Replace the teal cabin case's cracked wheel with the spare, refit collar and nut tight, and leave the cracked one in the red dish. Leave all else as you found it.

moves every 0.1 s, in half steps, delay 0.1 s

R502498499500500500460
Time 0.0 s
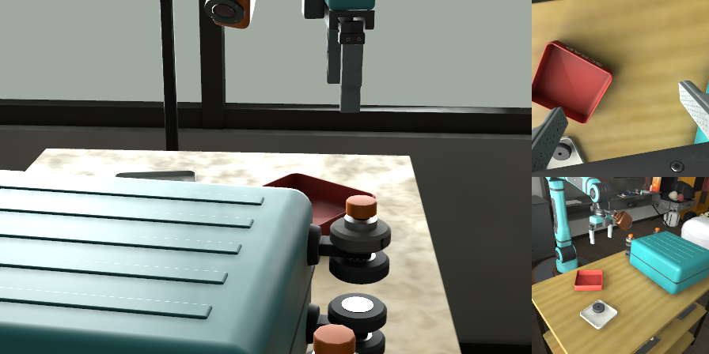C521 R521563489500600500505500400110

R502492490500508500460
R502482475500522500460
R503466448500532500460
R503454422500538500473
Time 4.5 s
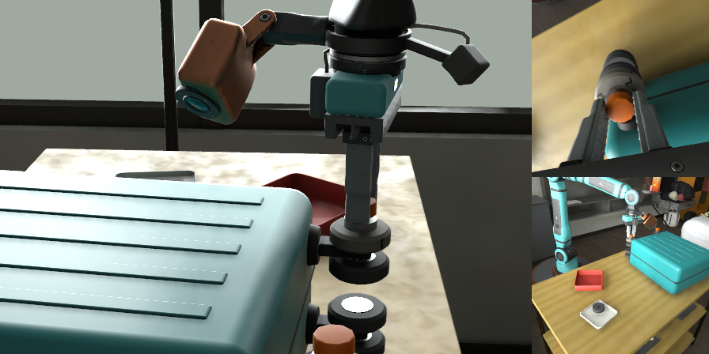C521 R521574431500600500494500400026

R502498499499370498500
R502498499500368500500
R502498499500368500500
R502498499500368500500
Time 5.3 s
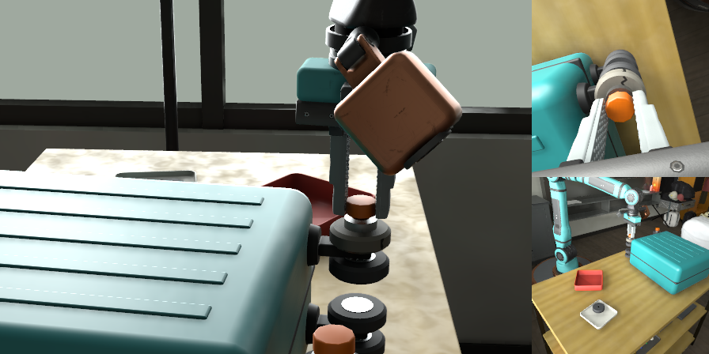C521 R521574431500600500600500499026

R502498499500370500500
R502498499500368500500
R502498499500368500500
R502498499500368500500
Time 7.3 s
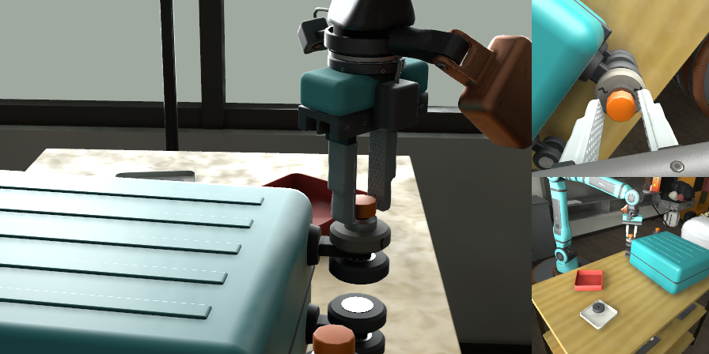C521 R521574431501600500592499540035

R501498502500636503500
R501498502500636503500
R503498500500636500500
R503498500500636500500
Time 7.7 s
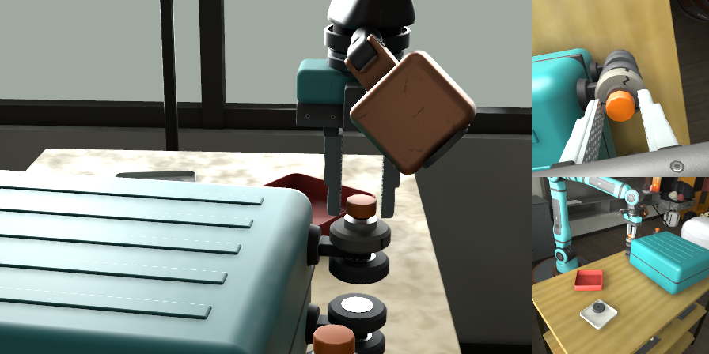C521 R521574431500600500595500468035

R503498500500636500500
R501498502501636502500
R501496502501636502500
R501496502501636502500
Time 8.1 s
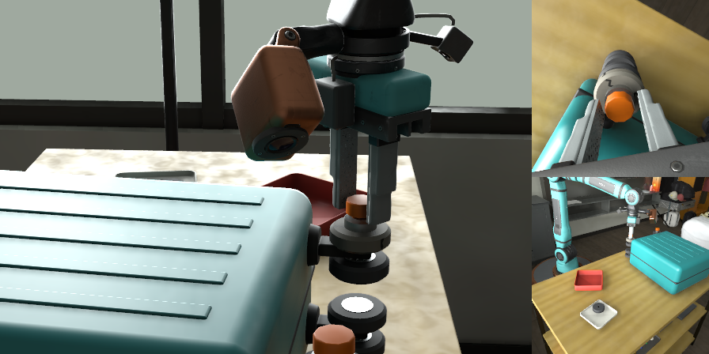C521 R521574431501600500540500408035

R503496500500634503500
R503498500500634503500
R503498500500636500500
R501498502500636500500
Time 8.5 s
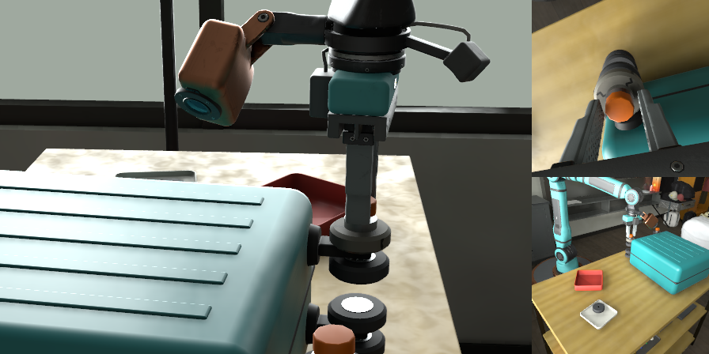C521 R521574431500600500459500409035

R501498502500636500500
R501496502500636500500
R503496500500636500500
R503498500502628499500
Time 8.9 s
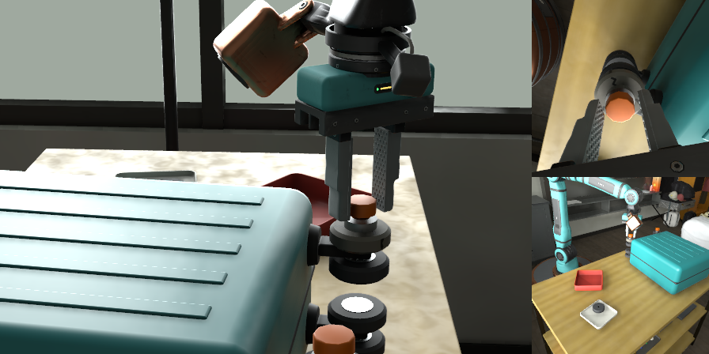C521 R521574431500600499402500480035

R503498500502590499500
hold
hold
R501498502500500500465
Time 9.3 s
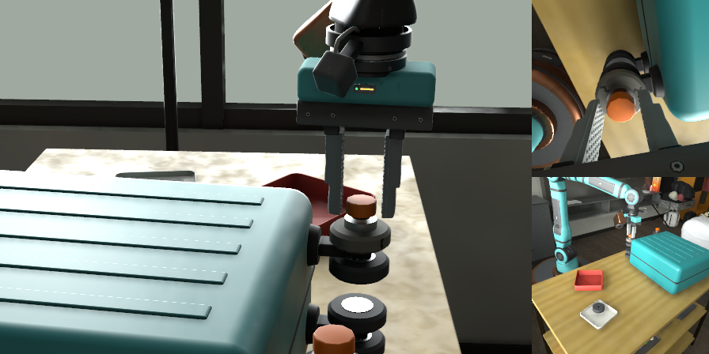C521 R521574431500600500402500519035

hold
hold
hold
hold
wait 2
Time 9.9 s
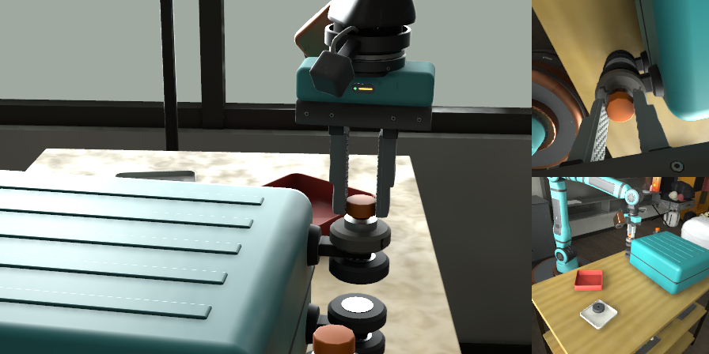C521 R521574431500600500402500519025

hold
R504496502
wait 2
R504496502500454500500
R504496502500408500500
R504496502500372500500
R504496502500364500500
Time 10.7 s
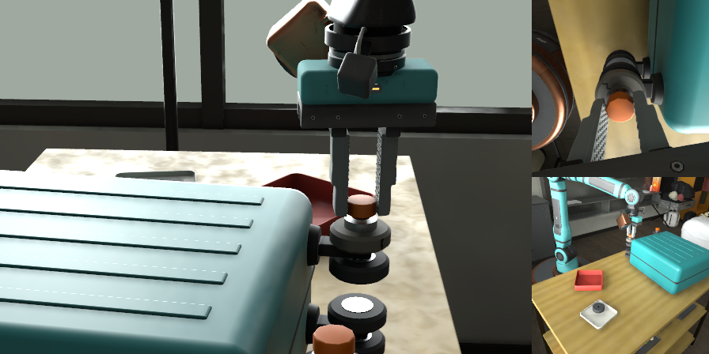C521 R521574431500600500406500466025

R504496502500364500500
R504496502500364500500
R504496502500362500500
R503496503500362500500
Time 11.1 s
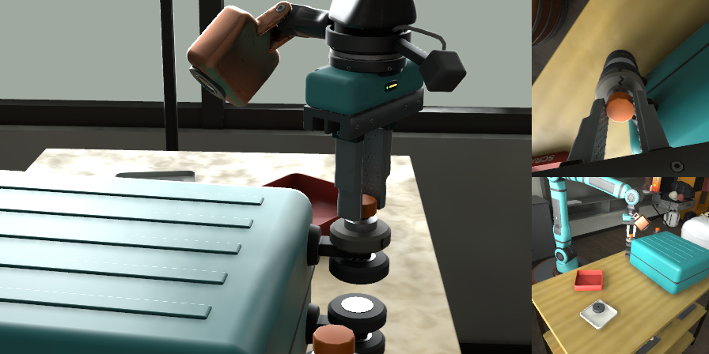C521 R521574431500600501453500412025

R503496503500362500500
R503496503499364498500
R503496503499362498500
R503496503500362500500
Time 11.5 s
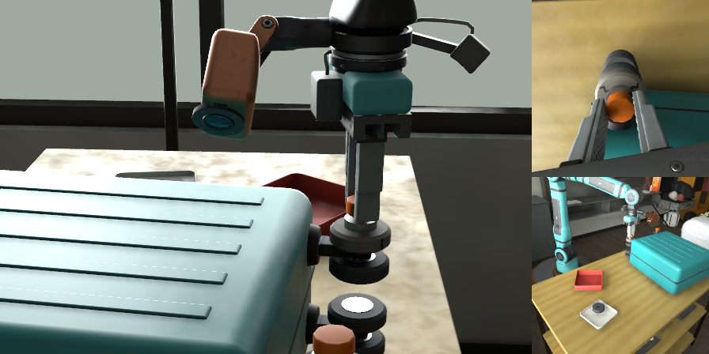C521 R521574431500600500534500406025

R503496503500362500500
R504496502500364500500
R503496503499364498500
R503496503500364500500
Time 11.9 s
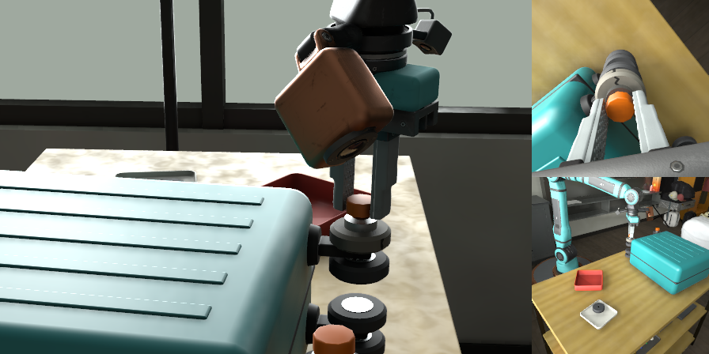C521 R521574431500600500596500472025

R503498503502362499500
R503498503502362499500
R504498502502362499500
R504498502500364500500
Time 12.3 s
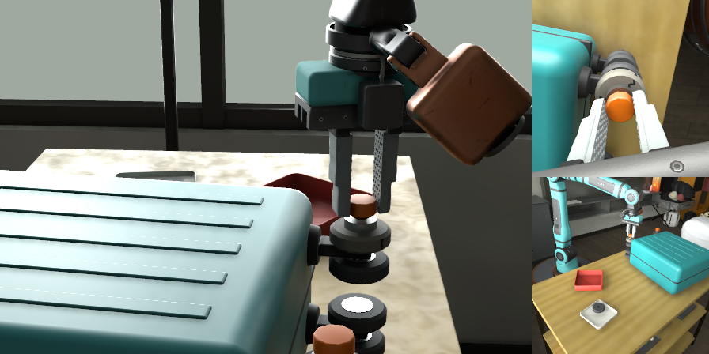C521 R521574431500600500585500553025

R504498502502364499500
R504498502502364499500
R504498502502362499500
R504498502500370500500
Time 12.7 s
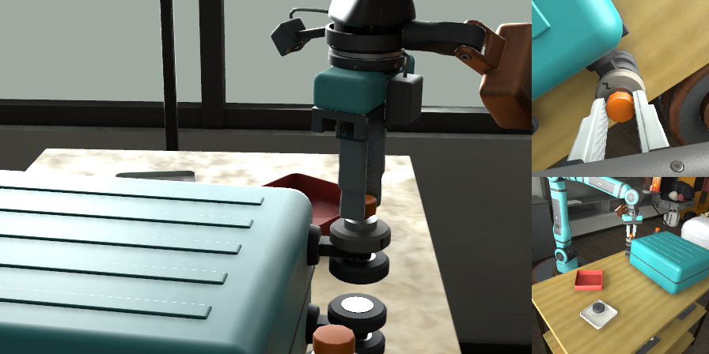C521 R521573431500600500518500598025

R504498502500410500500
R503498503500454500510
R503498503502486499509
hold
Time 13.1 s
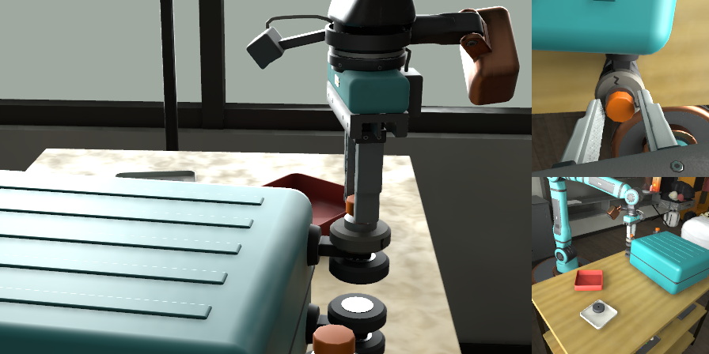C521 R521573432500600500488500599034

hold
R503498500500508500500
R503498500498544501500
R503498500500584503500
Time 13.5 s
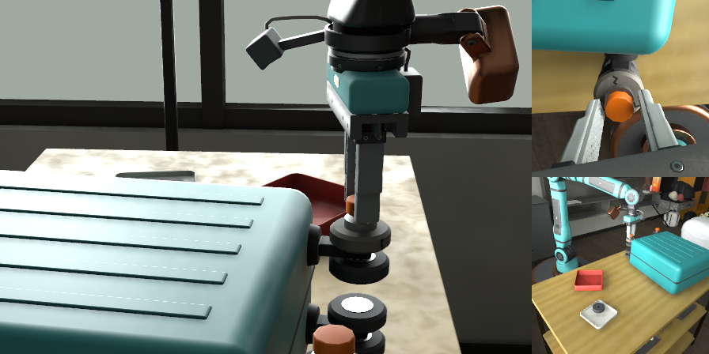C521 R521574431500600500496500600034

R501498502500614500500
R501496502500624500500
R501498502500626500500
R503498500500626500500
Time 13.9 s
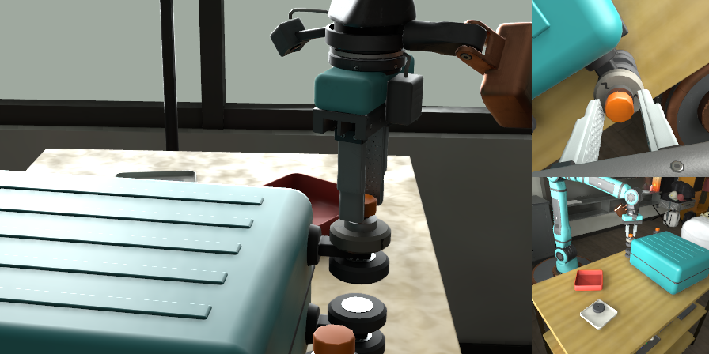C521 R521574432500600501570500571034

R503498500500626500500
R501498502498626501500
R501496502498626501500
R501496502498626501500
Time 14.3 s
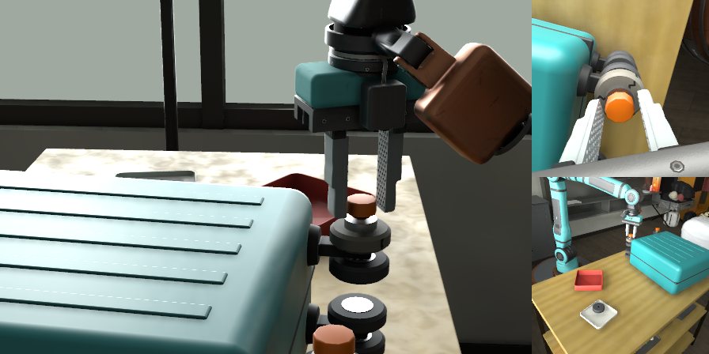C521 R521573432500600500600500502034

R503496500500626500500
R503498500500626500500
R503498500500626500500
R501498502500628503500
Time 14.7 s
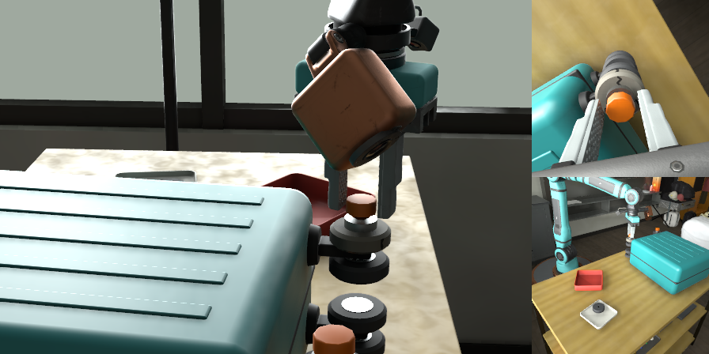C521 R521573431501600500573499431034

R501498502501628502500
R501498502501626502500
R503498500500626500500
R503498500500626500500
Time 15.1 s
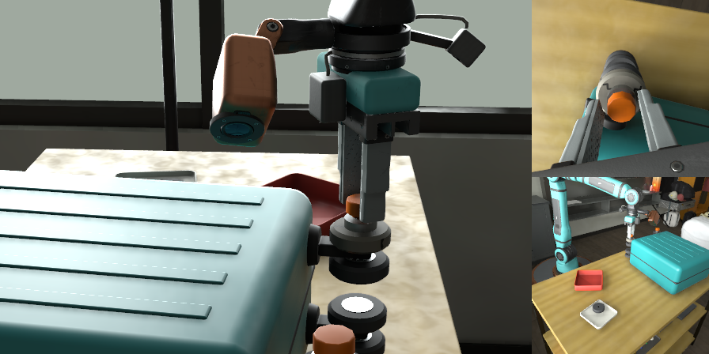C521 R521574432501600500513500401034

R503498500500626500500
R501498502501626502500
R500498500501626502500
R501496502501626502500
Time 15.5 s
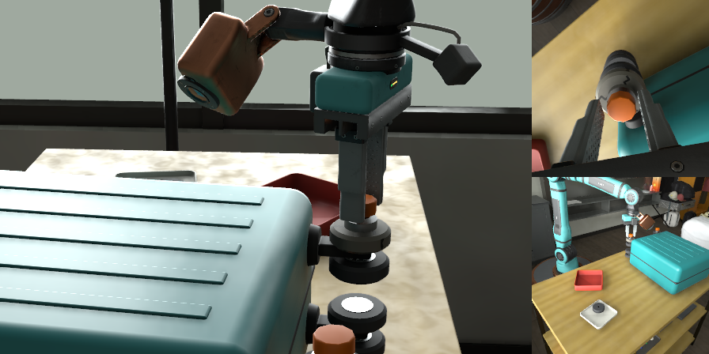C521 R521574432500600500432500427034

R503498500500626500500
R503498500500626500500
R503498500500626500500
R500498500502618499500
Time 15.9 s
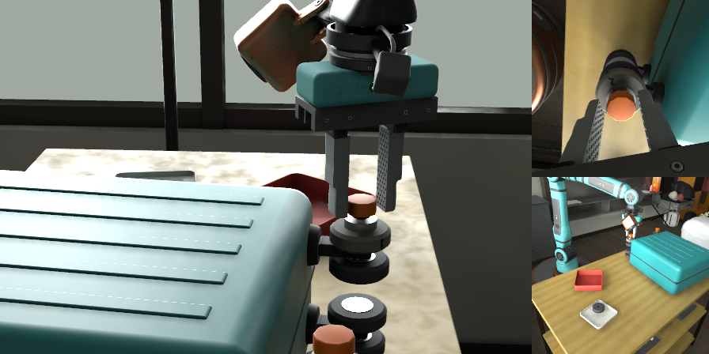C521 R521574431500600500401500486034

R501498502502582499500
R501498502500542500500
R503496500500512500500
R503496500500502500465
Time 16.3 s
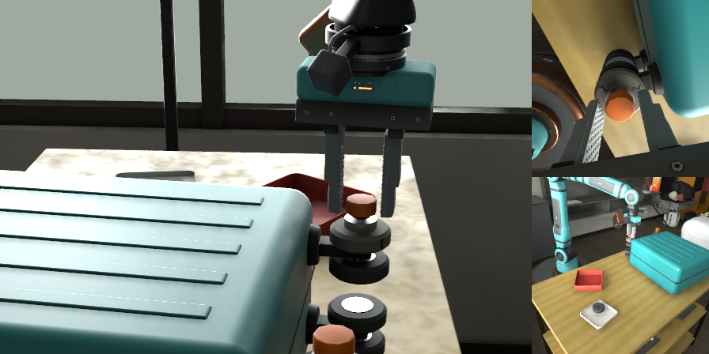C521 R521573432500600500403500523034

hold
hold
hold
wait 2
R501498502500456500500
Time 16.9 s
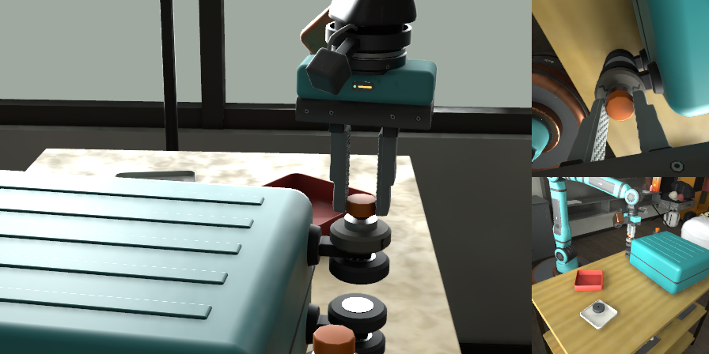C521 R521573431500600500403500523025

R501498502500412500500
R501498502500382500500
R501498502500376500500
R501498502500374500500
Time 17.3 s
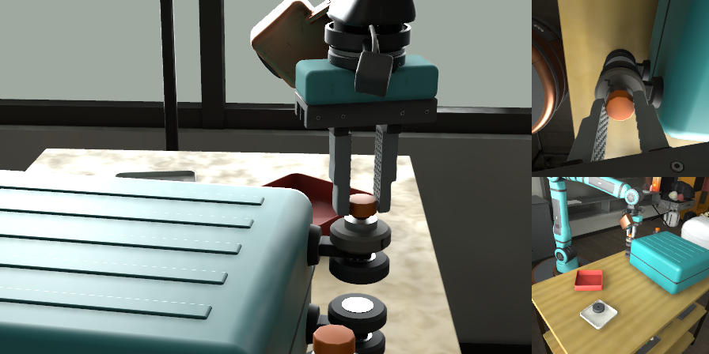C521 R521573431500600500411500455025

R501498502500374500500
R501498502500374500500
R501500502500374500500
R501500502500374500500
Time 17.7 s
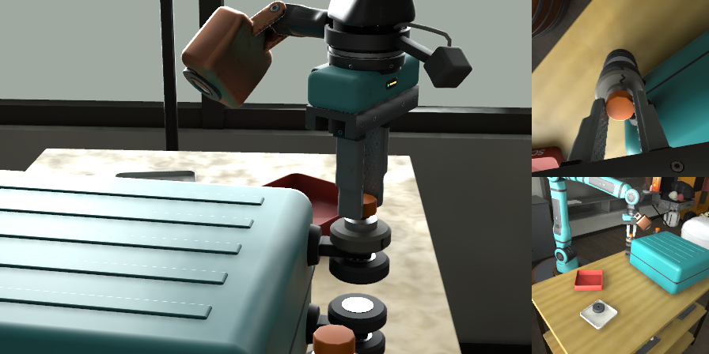C521 R521573431500600500468500405025

R501500502500374500500
R503500500500374500500
R503500500500374500500
R503500500500374500500
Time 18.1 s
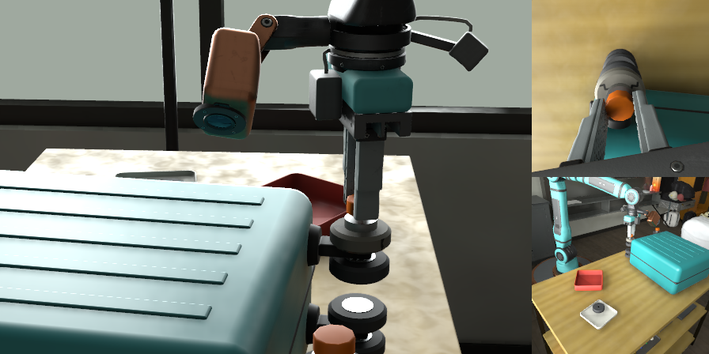C521 R521573431500600500544500410025

R503500500500372500500
R503500500500372500500
R503500500500374500500
R501500502500374500500
